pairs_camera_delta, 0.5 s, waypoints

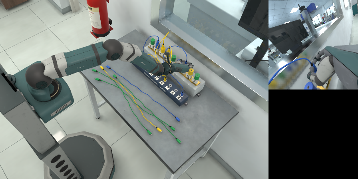R 324 -171 1493, 45 -46 77, 87 44 -23, 3, tips 17 33 107, 19 58 107, 7 45 64. Base. Camera 2125, -1 -57 -82

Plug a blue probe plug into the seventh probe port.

position x=+0 y=+2 z=+3 rotation rx=+0.0 ry=+0.0 rz=+0.0 grip=-3 thumb thumb_x=+0 thumb_y=+7 thumb_z=-3 index index_x=+0 index_y=-7 index_z=-4 middle middle_x=+0 middle_y=+0 middle_z=+0 | base forward=+0 left=+0 turn_left=+0.0
